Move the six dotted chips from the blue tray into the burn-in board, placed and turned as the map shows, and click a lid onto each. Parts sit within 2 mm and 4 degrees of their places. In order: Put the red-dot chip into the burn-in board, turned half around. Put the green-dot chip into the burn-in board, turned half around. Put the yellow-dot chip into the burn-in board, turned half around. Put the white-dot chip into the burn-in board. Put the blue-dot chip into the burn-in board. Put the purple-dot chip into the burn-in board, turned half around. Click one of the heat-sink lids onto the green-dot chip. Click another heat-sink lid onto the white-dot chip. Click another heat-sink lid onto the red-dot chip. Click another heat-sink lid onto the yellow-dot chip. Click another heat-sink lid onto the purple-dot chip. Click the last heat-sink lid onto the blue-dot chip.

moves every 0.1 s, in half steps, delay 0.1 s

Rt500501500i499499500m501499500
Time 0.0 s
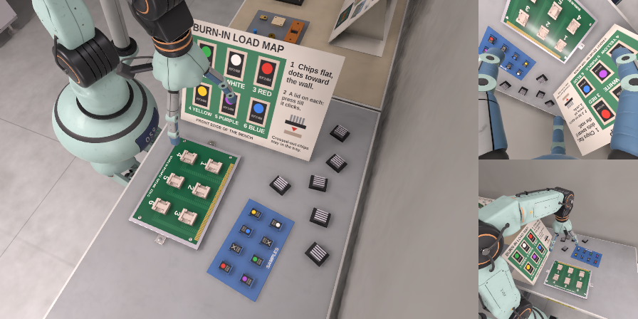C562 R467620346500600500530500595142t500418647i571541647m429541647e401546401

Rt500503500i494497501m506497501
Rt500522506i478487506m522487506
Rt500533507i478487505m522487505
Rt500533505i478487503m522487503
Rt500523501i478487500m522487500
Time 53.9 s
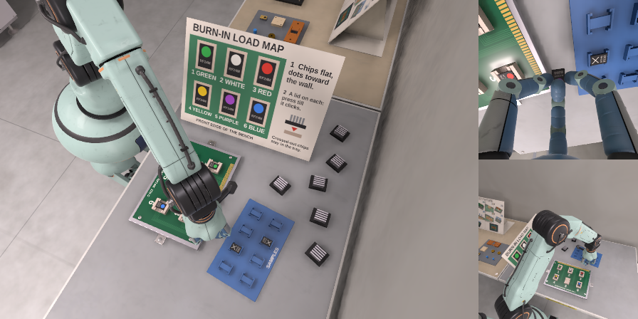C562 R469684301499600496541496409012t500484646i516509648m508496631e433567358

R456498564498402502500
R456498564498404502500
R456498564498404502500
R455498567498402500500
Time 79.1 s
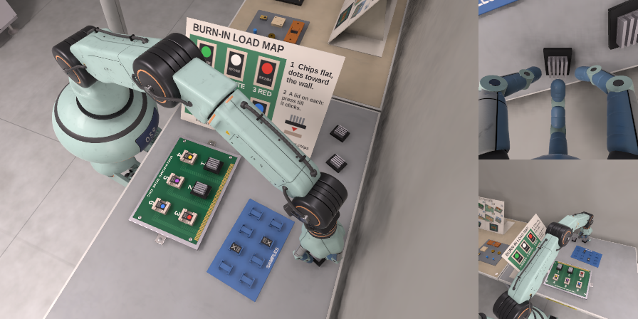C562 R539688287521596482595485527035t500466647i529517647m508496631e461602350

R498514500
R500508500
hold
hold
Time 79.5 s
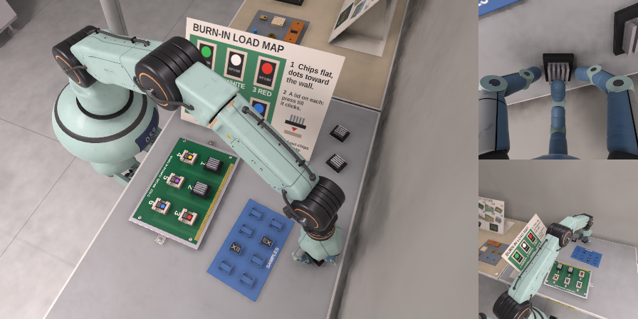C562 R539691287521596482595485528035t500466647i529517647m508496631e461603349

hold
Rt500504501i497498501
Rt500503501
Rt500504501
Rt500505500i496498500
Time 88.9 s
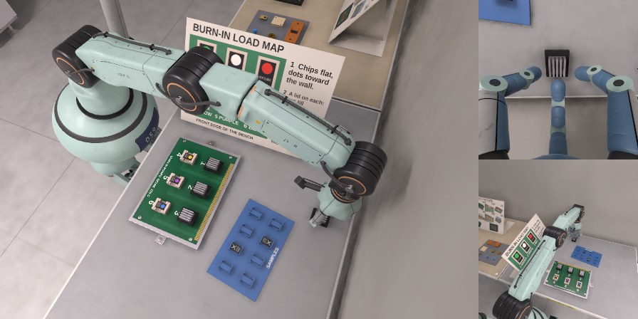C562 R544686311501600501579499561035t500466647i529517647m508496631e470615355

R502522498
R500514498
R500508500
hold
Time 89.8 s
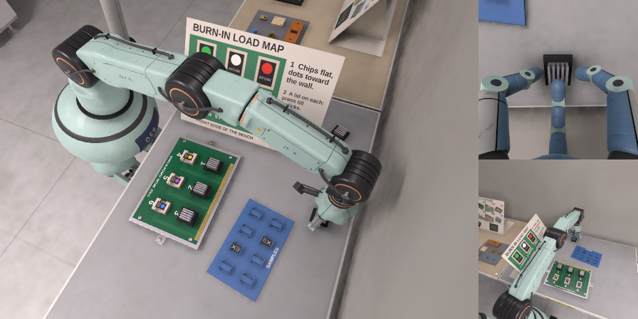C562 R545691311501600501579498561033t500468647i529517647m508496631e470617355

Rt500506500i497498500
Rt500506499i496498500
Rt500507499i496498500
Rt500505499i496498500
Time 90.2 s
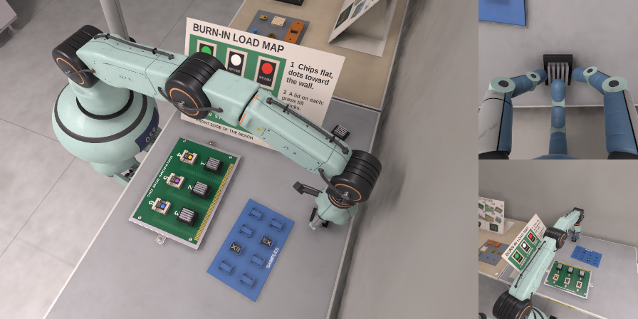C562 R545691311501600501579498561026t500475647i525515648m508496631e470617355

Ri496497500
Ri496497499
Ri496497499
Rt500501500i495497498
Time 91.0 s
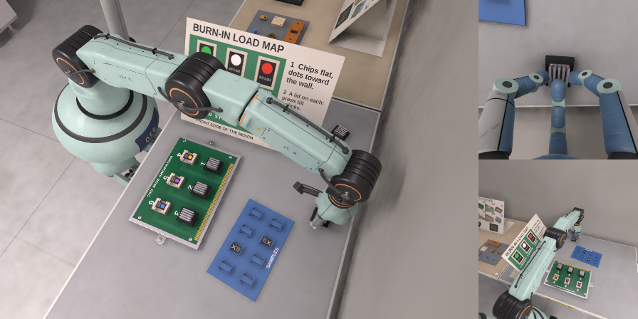C562 R544691311501600501579499561019t500478647i518512647m508496631e470617355

R472454512i497493498
R446448526
R422458537
R403478545
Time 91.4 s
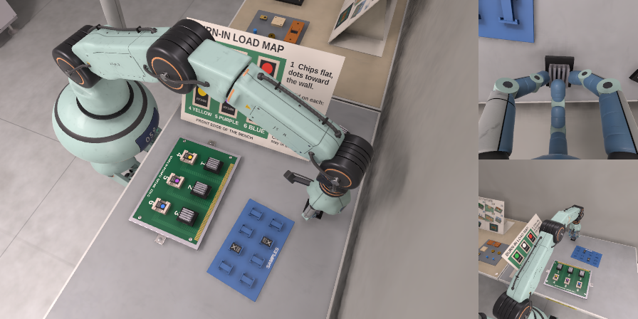C562 R536681315501600501579498561018t500479647i519512647m508496631e466601358

R394490549
R390494552
R391496554
R392498551
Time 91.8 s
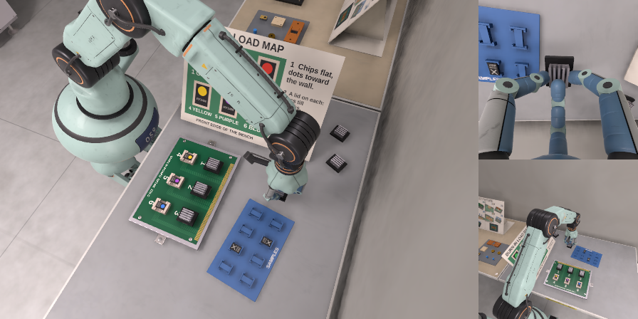C562 R514679326502600501580498561018t500479647i519512647m508496631e451576366

R392500551
R392498551
R392498549
R392498549
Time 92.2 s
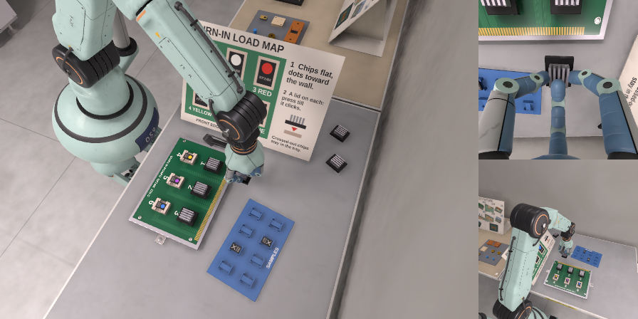C562 R493679336502600501580498561018t500479647i519512647m508496631e437562375

R392498551
R394498551
R401498545502498502500
R413498541
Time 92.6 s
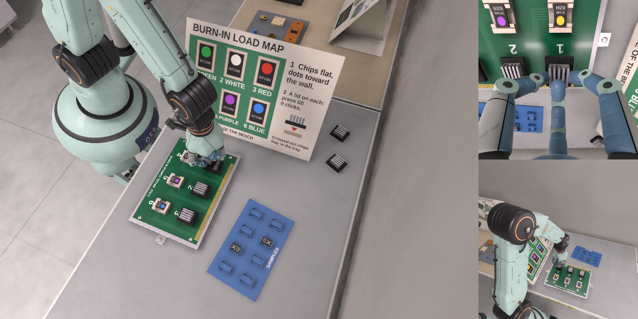C562 R469679348502600501580498561018t500479647i519512647m508496631e422552384

R437500530
R461500518
R481500508
R493500504
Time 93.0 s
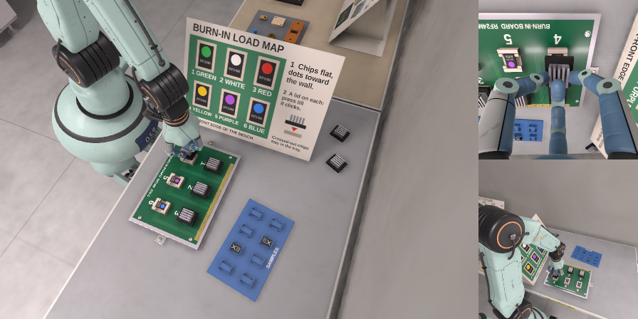C562 R455678355502600501579497561018t500479647i519512647m508496631e413548390

R498500500500500502500
hold
hold
R502510500498498502500
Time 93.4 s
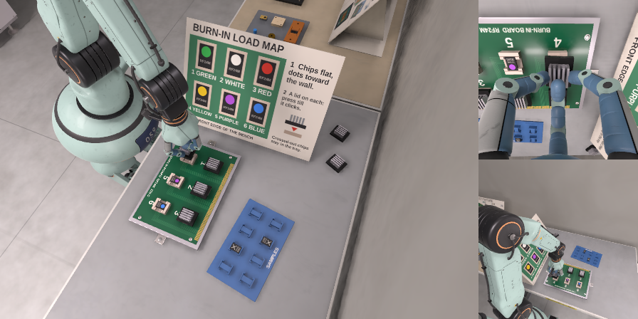C562 R454678355501600502579498561018t500479647i519512647m508496631e413548391

R500524500497496503500
R500528500496498501500
R500526500496498501500
R500520502
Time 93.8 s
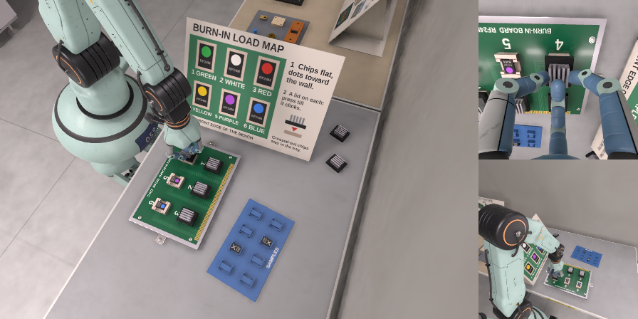C562 R454683355500600499578501563018t500479647i519512647m508496631e416549388

R500514500
R500512500
R500514500
R500514500
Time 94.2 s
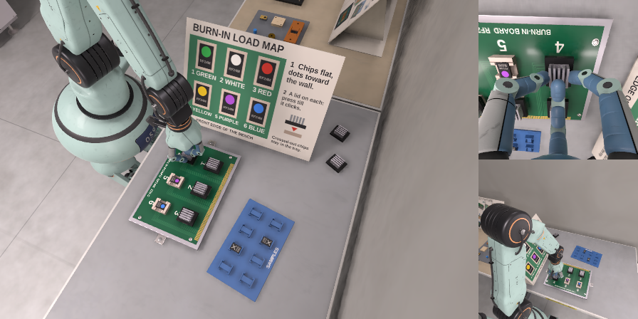C562 R454686355499600499578501563018t500479647i519512647m508496631e419551386

R500516500t500499500i499498500
R500516500t500500499
Ri499499501
R500510500i499499501
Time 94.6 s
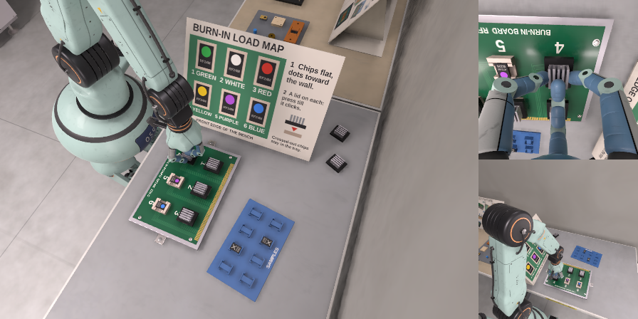C562 R454687355499600499577501563019t500479646i519511646m508496631e420551386

R500502500
R500496500
R500492500
R500492500
Rt500501500
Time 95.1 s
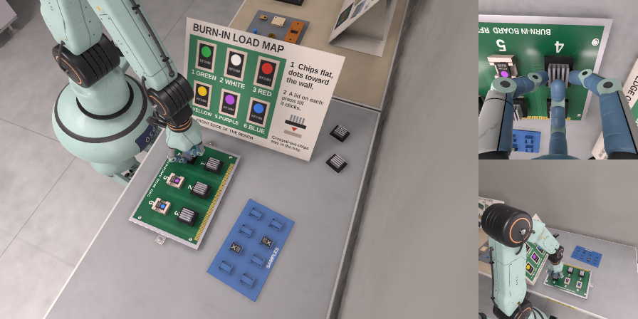C562 R454686355499600499578501563020t500477646i519512647m508496631e419551386

hold
hold
Rt500497499i503501500
hold
Rt500497499
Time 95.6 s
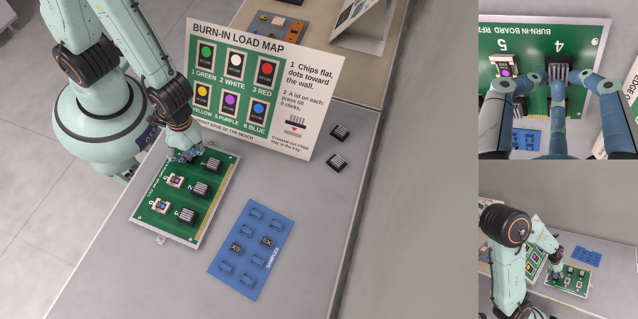C562 R454686355499600499578501563022t500476646i521512647m508496631e419550387

Rt500495500i502502499
Rt500494501i502502500
Rt500493501i503501499
Ri503501500
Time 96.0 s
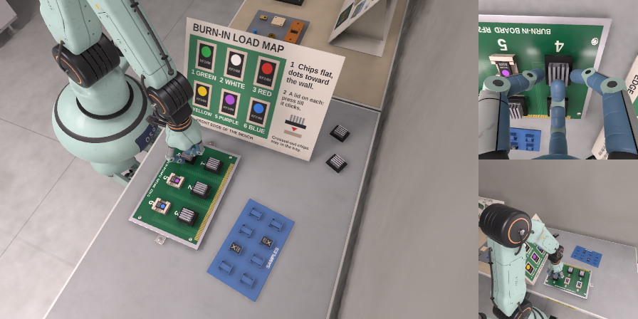C562 R454686355499600499578501563028t500470646i523514647m508496631e419550387

Ri503501500
Ri504502500
hold
Ri503502500
hold
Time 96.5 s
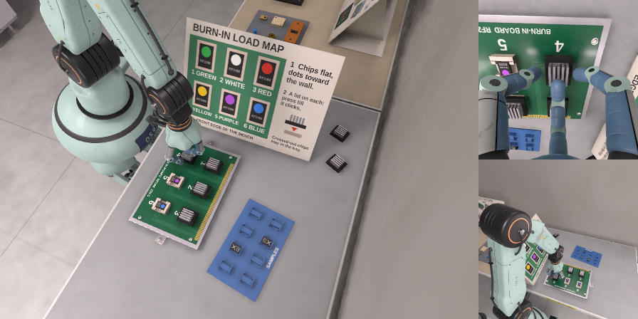C562 R454686355499600499578501563033t500466647i527516647m508496631e419550387

R500498500
R500482500
R504464499500504498500
R526442499500516498500
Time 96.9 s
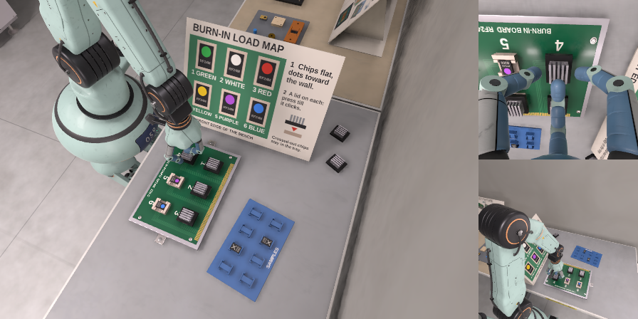C562 R454683355500600499578501563035t500466647i529517647m508496631e417550388

R554428497500530500500
R583440495502544502500
R603460493502556500500
R611478493502562500500
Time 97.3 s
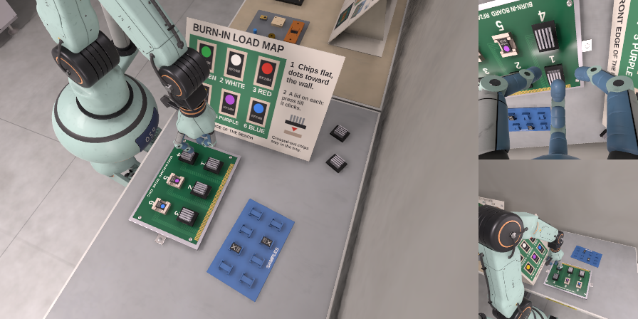C562 R465671354500600499589501545035t500466647i529517647m508496631e414549391

R611486493502564498500
R611490495500566498500
R611490495500564498500
R609490495502562498500
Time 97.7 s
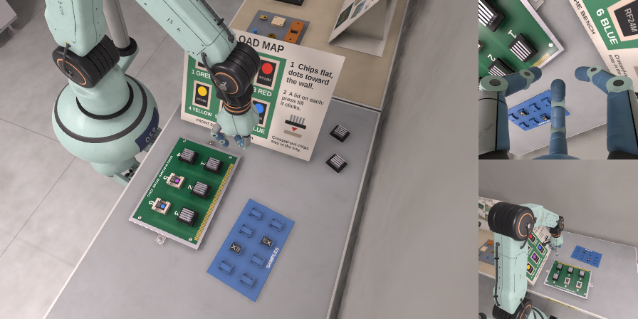C562 R489667353499600499600501498035t500466647i529517647m508496631e427554385

R610488497501564496500
R610488497499564496500
R610490497500564498500
R610490497500564498500
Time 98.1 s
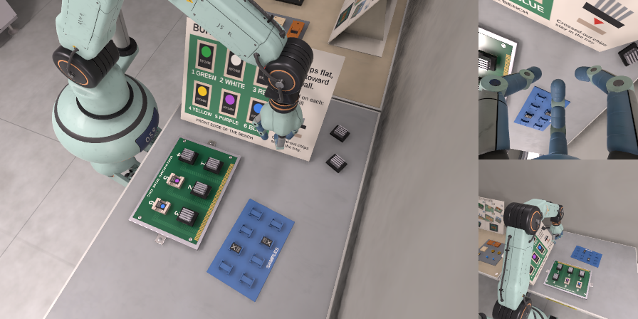C562 R516663351500600500585500447035t500466647i529517647m508496631e442562381

R612490499499564496500
R610496499499564496500
R608508500499564496500
R596538500499556496500
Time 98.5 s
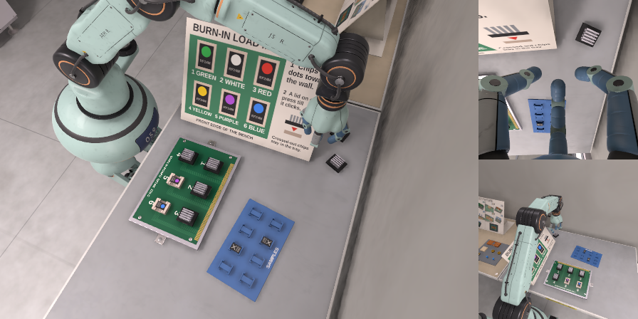C562 R540662351500600499550500413035t500466647i529517647m508496631e458577378

R578568500499544496500
R549586500500528498500
R525588501500514498500
R508566498
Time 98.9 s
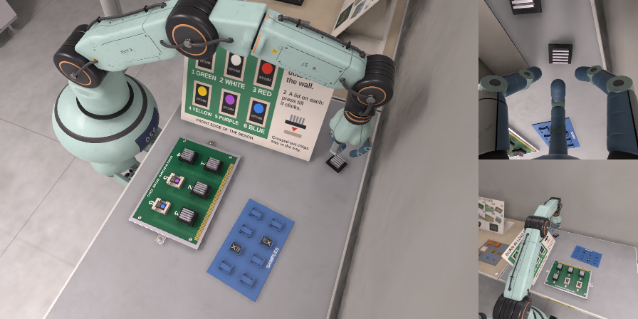C562 R555677351500600499523499403035t500466647i529517647m508496631e472598376

R502538498
R500520498
hold
hold
